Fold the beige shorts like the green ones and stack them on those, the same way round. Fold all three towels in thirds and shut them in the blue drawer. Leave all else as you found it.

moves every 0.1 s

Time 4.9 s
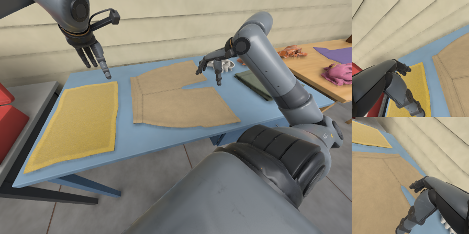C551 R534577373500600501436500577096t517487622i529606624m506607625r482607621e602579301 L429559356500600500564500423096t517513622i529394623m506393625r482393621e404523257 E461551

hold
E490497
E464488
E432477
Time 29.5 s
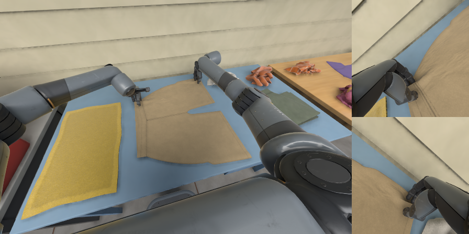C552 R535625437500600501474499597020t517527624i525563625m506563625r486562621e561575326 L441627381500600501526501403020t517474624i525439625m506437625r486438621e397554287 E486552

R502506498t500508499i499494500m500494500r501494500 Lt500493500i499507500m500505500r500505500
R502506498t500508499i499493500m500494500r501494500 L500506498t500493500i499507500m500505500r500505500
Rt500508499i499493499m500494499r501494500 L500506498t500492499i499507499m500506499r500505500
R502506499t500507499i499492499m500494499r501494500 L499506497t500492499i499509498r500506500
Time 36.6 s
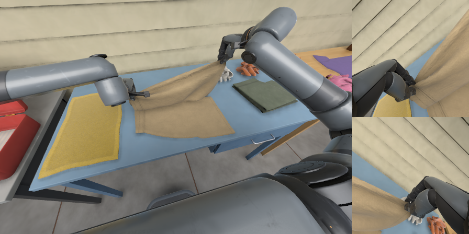C551 R548565387492595531475468591000t518537623i524551625m506548623r487548621e613567290 L446597359492595530524531408001t515465624i524447625m506448625r487452621e384538272 E486552

hold
hold
hold
hold
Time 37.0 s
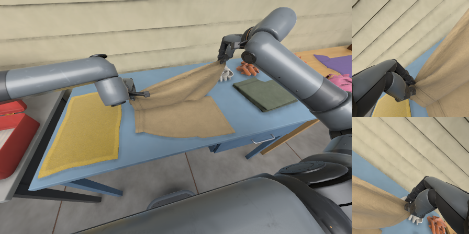C552 R548566386492595530475469592000t518537623i524551625m506548623r487548621e614567288 L447597359492595530524531408001t515465624i524447625m506448625r487452621e385538270 E486552

hold
hold
hold
hold
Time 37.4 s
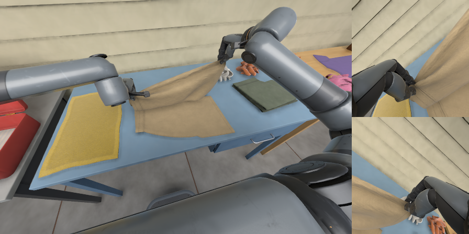C552 R548566386492595531475468592000t518537623i524551625m506548623r487548621e614567288 L447597359492595530524531408001t515465624i524447625m506448625r487452621e385538271 E486552

hold
hold
hold
L500500500
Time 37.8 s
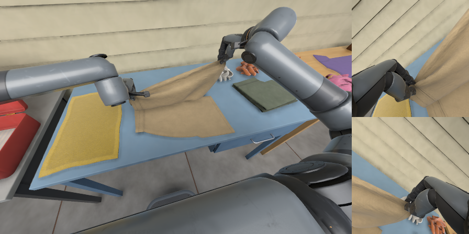C552 R548566386492595531475468592000t518537623i524551625m506548623r487548621e614567289 L446597359492595530524531408001t515465624i524447625m506448625r487452621e385538271 E486552

hold
hold
hold
hold
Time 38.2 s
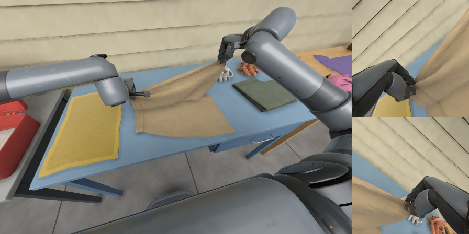C552 R548566386492595531475468592000t518537623i524551625m506548623r487548621e614567289 L447597359492595530524531408001t515465624i524447625m506448625r487452621e385538271 E486552

hold
hold
hold
hold
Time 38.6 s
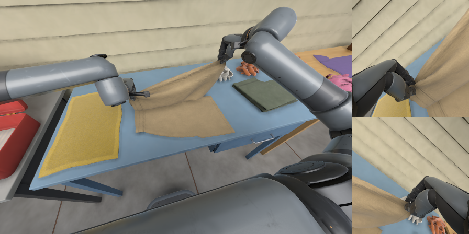C552 R548566386492595531475468592000t518537623i524551625m506548623r487548621e614567289 L447597359492595530524531408001t515465624i524447625m506448625r487452621e385538271 E486552

hold
hold
hold
hold
hold
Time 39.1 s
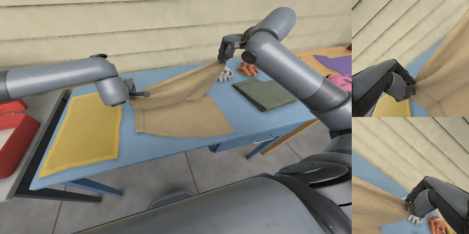C552 R548566386492595531475468592000t518537623i524551625m506548623r487548621e614567289 L447597359492595530524531408001t515465624i524447625m506448625r487452621e385538271 E486552

hold
hold
hold
hold
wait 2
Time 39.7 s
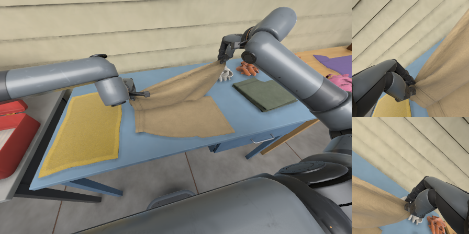C552 R548566386492595531475468592000t518537623i524551625m506548623r487548621e614567289 L447597359492595530524531408001t515465624i524447625m506448625r487452621e385538271 E486552

R499500502 L499500502 B498500500
R499500504 L499500504 B496500500
R499499506 L498500506 B494500500
R498499507 L498499508 B491500500
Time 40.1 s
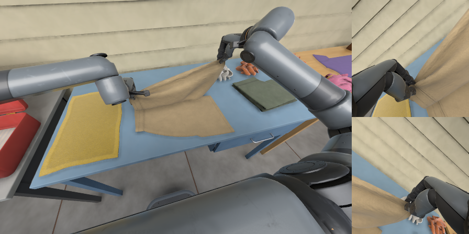C552 R548566388492595530475469592000t518537623i524551625m506548623r487548621e613567290 L446597361492595530524531408001t515465624i524447625m506448625r487452621e385538271 E486552

R497499510 L497499509 B489500500
R497499511 L497499511 B488500500
R497499512 L497499513 B486500500
R497500514 L496500514 B485500500
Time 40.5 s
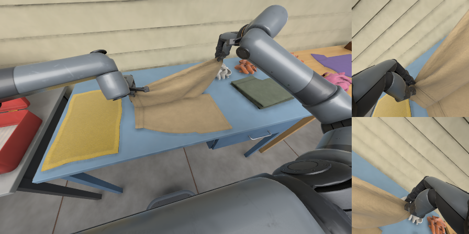C552 R546566393492595530475469592000t518537623i524551625m506548623r487548621e611566294 L445597366492595530524531408001t515465624i524447625m506448625r487452621e386539273 E486552

R497499514 L496500514 B485500500
R496499514 L496499514 B485500500
R496500514 L496500514 B485500500
R497499513 L496500513 B485500500
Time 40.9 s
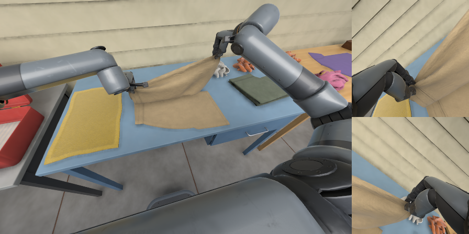C552 R545566400492595530475469592000t518537623i524551625m506548623r487548621e607567299 L443597372492595530524531408001t515465624i524447625m506448625r487452621e388540275 E486552

R497499512 L497499512 B487500500
R497499511 L497499511 B488500500
R498500509 L498500509 B490500500
R498500507 L498500507 B493500500
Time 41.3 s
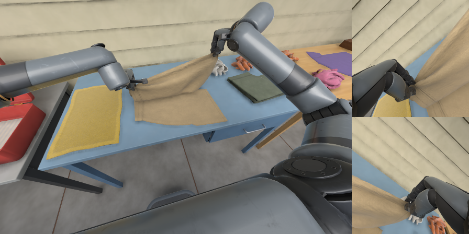C552 R543566404492595530475469592000t518537623i524551625m506548623r487548621e604567303 L442597377492595530524531408001t515465624i524447625m506448625r487452621e389540277 E486552

R499499505 L498500505 B495500500
L499500503
hold
R500500500
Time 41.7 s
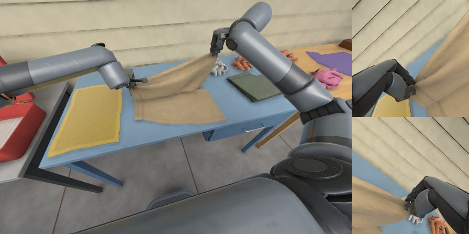C552 R543565406492595531475468592000t518537623i524551625m506548623r487548621e603567304 L441597378492595530524531408001t515465624i524447625m506448625r487452621e390541278 E486552

hold
hold
hold
hold
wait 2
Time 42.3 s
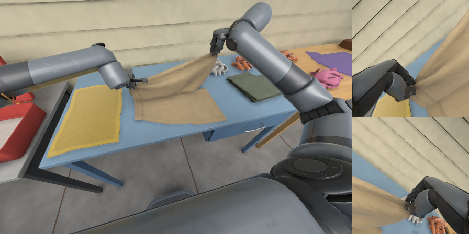C552 R543566406492595531475468592000t518537623i524551625m506548623r487548621e603567304 L441597378492595530524531408001t515465624i524447625m506448625r487452621e390541278 E486552

hold
hold
R502501492501500500500 L501500497501500500500
R504503483502500501500 L501501494503500501500
R507506474504500501500 L502503490504500501500
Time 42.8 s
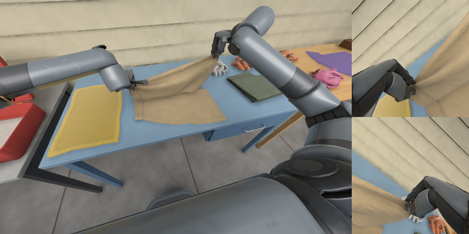C552 R544567401491594533476466591000t518537623i524551625m506548623r487548621e606568300 L442598377491594532524534409001t515465623i524447625m506448625r487452621e389541277 E486552

R509509468505500501500 L502504488505500501500
R509512466506500502500 L502505488506499502500
R508514467506500502500 L502506488506499502500
R508518468505500501500 L502508489506500502500
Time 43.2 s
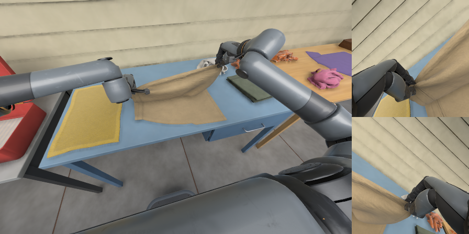C552 R548572387489590541476457587000t518537623i524551625m506548623r487548621e614573285 L443600372489591540524542412001t515465623i524448625m506448625r487452621e387542275 E486552

R508520469505500501500 L503508489506500502500
R508522471505500502500 L503510489506500501500
R508525473505500501500 L502511489506500501500
R507527475505500501500 L502512490505500501500
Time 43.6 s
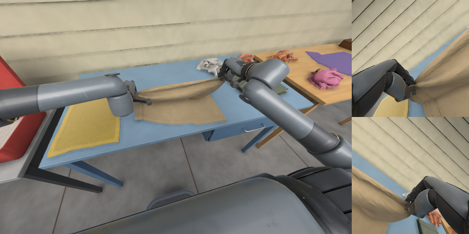C552 R551582375487586548477450583000t518537623i524551625m506548623r487548621e616584268 L444604368487587548522550416001t515465623i524448625m506448625r487452621e386545274 E486552

R506529477504500501500 L503513491505499501500e502504503
R506530479504500501500 L504514491505500501500e513481512
R506532481504500501500 L504514492505500502500e527455521
R505533483504500501500 L501512493504500502500e538448524
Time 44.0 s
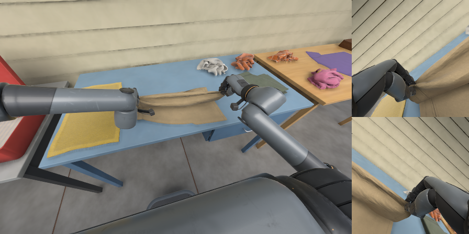C552 R553595367485583554478444580000t518537623i524551625m506548623r487548621e612595250 L446610364486583555521556420001t515465623i524448625m506448625r487452621e392537279 E486552

R504534484504500501500 L500513493503499501500e541457522
R503535486503500501500 L500514493503499501500e543470521
R503534488503500501500 L499513495503499501500e542478519
R502528492503500501500 L498509497503499501500m500510495e530488513
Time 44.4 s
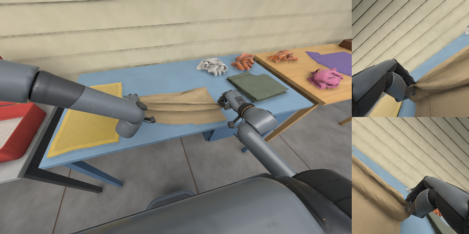C552 R555610361484580559479439577000t518537623i524551625m506548623r487548621e603603235 L446616362485580559521561423001t515465623i524448625m506448625r487452621e409522288 E486552

R501521495 L499506498502499501500e518496508
R500510497 L499504499
hold
hold
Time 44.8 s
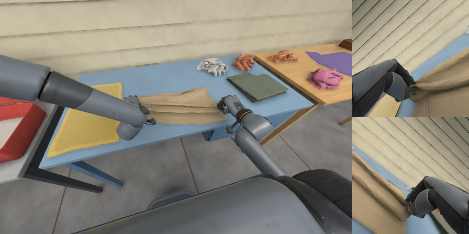C552 R555614360484579559480439576000t518537623i524551625m506548623r487548621e600605231 L446617362484579559521561424001t515465623i524448625m506448625r487452621e414521290 E486552

hold
hold
R499503500 L501503500
R498507500 L501506500
R497511500 L502508500e508503505
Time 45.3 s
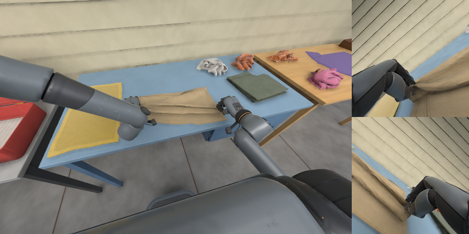C552 R554616360484579559480439576000t518537623i524551625m506548623r487548621e599605231 L446618362484579559521561424001t515465623i524448625m506448625r487452621e414523291 E486552

R496514500 L503510500e512504507
R496512500 L503509501e509505506
R497508500 L502506501e506504504
R498505500 L501503500
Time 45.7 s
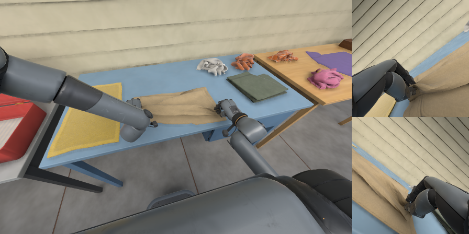C552 R553621360484579559480439576000t518537623i524551625m506548623r487548621e596608230 L447622362484579559521561424001t515465623i524447625m506448625r487452621e418524293 E486552

hold
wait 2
R500499499t502523490i499485494m500497498r500502501 Lt505474489i499516493m500507496r500498500
Rt501508496i500500499m500508500r499511502 L500499499499500500500t503489496i500501498m500496499r499490501
R500498499498500499500t500489500i501515500m500521502r498521501 L500498499498500500500t502508500i501486500m500483501r498480500
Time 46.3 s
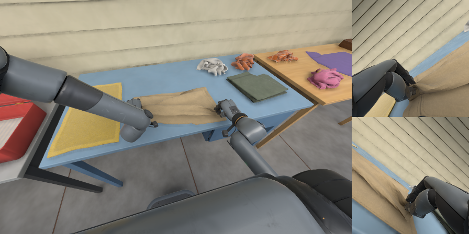C552 R553621360484579559480439576000t517538623i524551625m506550623r487551621e596608230 L447622362484579559521561424002t515465623i524446625m506446625r487450622e418524293 E486552

R501497499497500499500t500482501i502521500m500524502r498525501 L500497499498500499500t502515501i502482500m500481500r498479500
R501497499497500499500t500480501i502522498m500517501r499516499 L501497499497500499500t502518501i502484499m500483499r499484500
R500497498t499489501i501513499r499506499 L501497498t500512500i501489499m500492499r499491499
R500497498498500500500t500497500i500504499 L500497498497500500500t500504500i500496500m500498500
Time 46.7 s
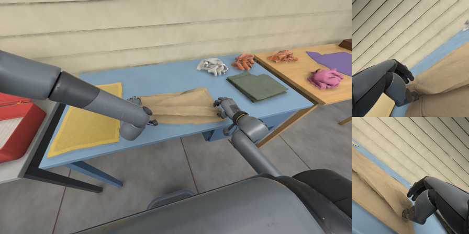C552 R553619360485581556479442579037t517520623i526573624m506573625r485573621e599606231 L447621361485581556522558421036t517480624i526428624m506426624r485428622e417522292 E486552

R500498498497500500500 L500497498497500499500
R500497499497500499500t500501500i500499500 L501498499497500499500t500499500m500501500
R500497499497500499500 L501498499
R500497499 L500497499498500500500
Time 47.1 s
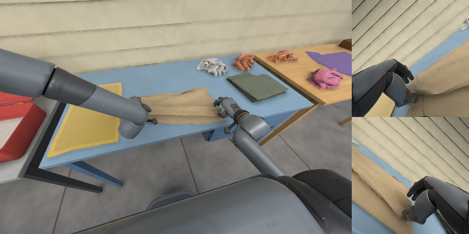C552 R553619359486584552478446581036t517520623i526573624m506573625r485573621e601604233 L448620361485584553522555419037t517480624i526427625m506427625r485426621e417520291 E486552

R501498499499500500500 L500498499498500499500
hold
hold
hold
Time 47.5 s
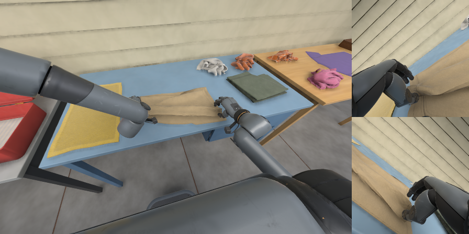C552 R553618359486584552478447582036t517520624i526573624m506573625r485573621e602603233 L448619360486585551522553418037t517480624i526427625m506427625r485426621e416519290 E486552

R502492502496500499500 L495493499496500499500
R505484504492500498500 L490485497492500499500
R507476507488499497500 L485476496488501498500
R509472509486498496500 L481472495485502497500
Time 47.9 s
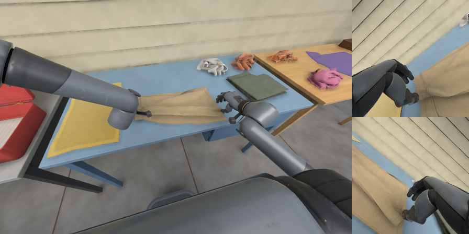C552 R556611361488591540476459588036t517520624i526573624m506573625r485573621e611595241 L443612359489591540523541412036t517480624i526427625m506427625r485426621e412511284 E486552

R508472512485496495500 L478470496484504496500e474474461
R507475514485493495500 L477471496484507497500e468485459
R506477516486492495500 L475473495485508497500e470492461
R505480517487492495500 L476476495486508497500e473498466
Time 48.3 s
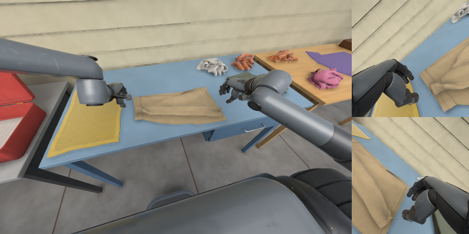C552 R559601366494598518464481591036t517520624i526573624m506573625r485573621e621574259 L433600356496598519516520403036t517480624i526427625m506427625r485426621e400503267 E486552

R504485515489493496500 L480480497488507497500e476506474
R503490512492495498500 L484485499491506498500e479511481
R502495506e500485511 L491492499495504499500e486509490
R501498502499499500500e500493503
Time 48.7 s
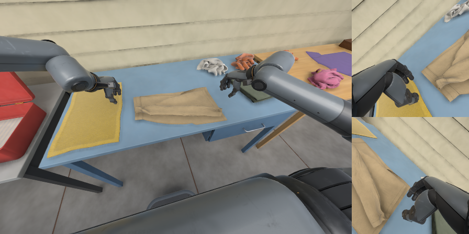C552 R560597370496600508458491590036t517520624i526573624m506573625r485573621e622563268 L428595355499600509509509401036t517480624i526427625m506427625r485426621e392506258 E486552

hold
hold
hold
L499501500
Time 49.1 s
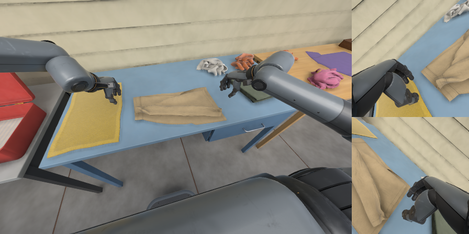C552 R560598370496600508458491590036t517520624i526573624m506573625r485573621e622563269 L427595355499600509509509401036t517480624i526427625m506427625r485426621e392506258 E486552

hold
L499501500
L499500500
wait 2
R492500500498501499500t500498500i500503500m500502500r500503500 L508500505498500500500t500502500i500498500m500498500r500498500e502504508
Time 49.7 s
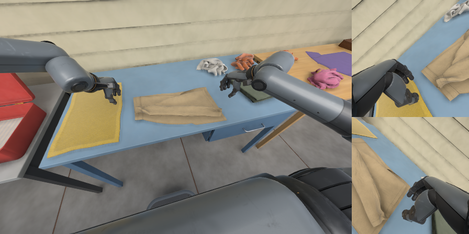C552 R560598370496600508458491590036t517520624i526573624m506573625r485573621e622563269 L427595355499600509509509401036t517480624i526427625m506427625r485426621e391507258 E486552

R483501501496502499500t500492500i501508500m500508500r499508500 L519501512496500500500t500507500i501492500m500492500r499493500e505508518
R473502503494503498500t500487500i501513500m500513500r499512500 L529504520493501500500t500513500i501487500m500487500r499487500e515507530
R467504502492505497500t500485500i501514500m500514500r499513500 L537506524491501499500t500515500i501486500m500486500r499486500
R467507500491506497500r499510500e488499534 L541510524490501499500m500490500e515505524
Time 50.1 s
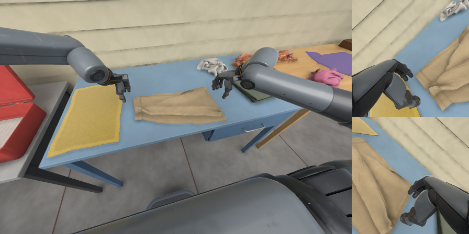C552 R550599370500600499462501592059t517509624i527585625m506585625r484584621e619553279 L439596362500600499508499400060t517491624i527415625m506415625r484415621e397510270 E486552

R468510499490506497500e485526536 L540513522489501499500e529516540
R470515498489506496500e481529537 L535518519487501500500
R475519497488507496500e479525533 L529524515487502499500
R483528495491505497500 L518533506491501499500
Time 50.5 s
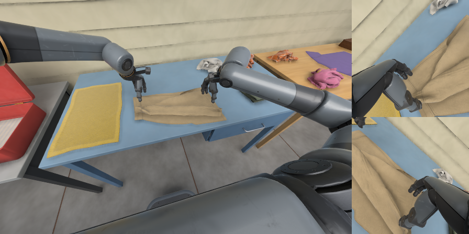C552 R538605368505598482472518594070t517503624i527590624m506590625r484590621e611564294 L454604370501598480506480402070t517497624i527411625m506410625r484410621e409519286 E486552

R490535492496502498500 L510540498495500499500
R496533491 L505536493
R500525492 L503526493
R501514495 L501513496
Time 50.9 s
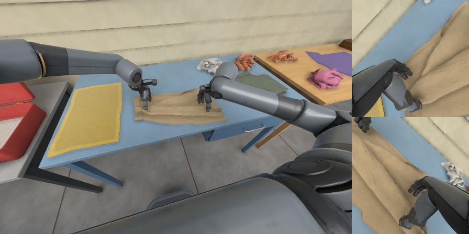C552 R536618365506597478475522594070t517503624i527590624m506590625r484590621e610570294 L457619368502597475506475403070t517497624i527411625m506410625r484410621e412526291 E486552

L500506498
hold
R500500500
hold
hold
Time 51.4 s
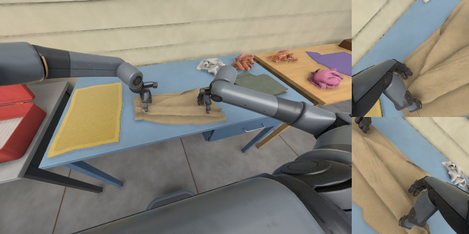C552 R536620365506598479474522594070t517503624i527590624m506590625r484590621e610571294 L457621368502597476506476403070t517497624i527411625m506410625r484410621e412526291 E486552

L500499500
L500498500
hold
hold
hold
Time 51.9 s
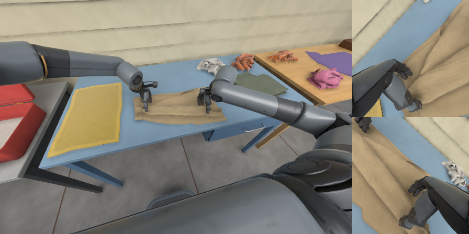C552 R536620365506598479474522594070t517503624i527590624m506590625r484590621e610571294 L457620368502597476506476403070t517497624i527411625m506410625r484410621e412526291 E486552

R500500496 L500500495
R501500490 L501500490
R502499484 L501500484
R503499480 L501499480
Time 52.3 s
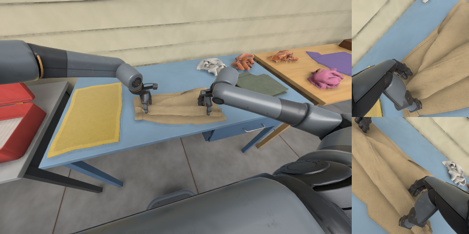C552 R536620361506598479474522594070t517503624i527590624m506590625r484590621e612569291 L458620364502597476506476403070t517497624i527411625m506410625r484410621e411524290 E486552

R503499478 L501499479
R504500479 L501500479e498487493
R504500479 L501500478
R503500479 L502500478
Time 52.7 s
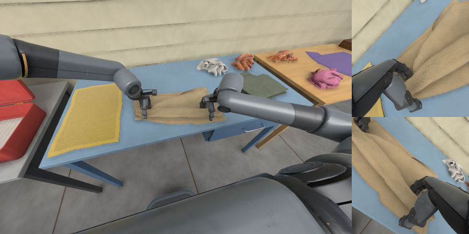C552 R538620352506598479474522594070t517503624i527590624m506590625r484590621e616564285 L458620355502597476506476403070t517497624i527411625m506410625r484410621e409519286 E486552

R503500479 L502500478
R503499480e506479489 L502499480
R502499485 L501500485
R501500491 L500500491
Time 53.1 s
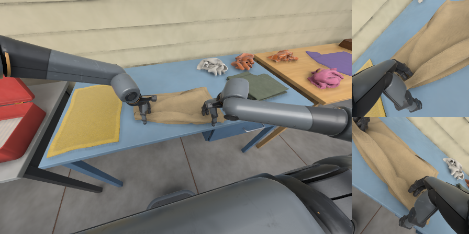C552 R539619344506598479474522594070t517503624i527590624m506590625r484590621e619555280 L459619346502597476506476403070t517497624i527411625m506410625r484410621e408515283 E486552

R501500494 L500500494
R496501495500498500500e500524496 L501500494
R492499496501497500500e495570491 L501500493
R498499495501499500500e483598481 L501500494
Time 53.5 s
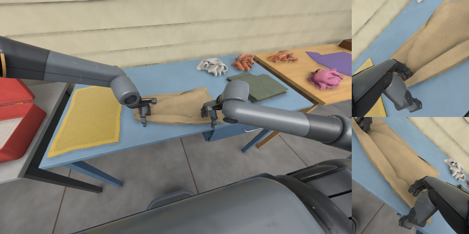C552 R538619341506598480472521594070t517503624i527590624m506590625r484590621e618568278 L460620343502597476506476403070t517497624i527411625m506410625r484410621e408514282 E486552

R507501494499502500500e467601474 L501500494
R507500494500502499500e450595474 L501499493
R504500492500501499500e434583478 L500499492
R501501490499500499500e428566481 L500500491
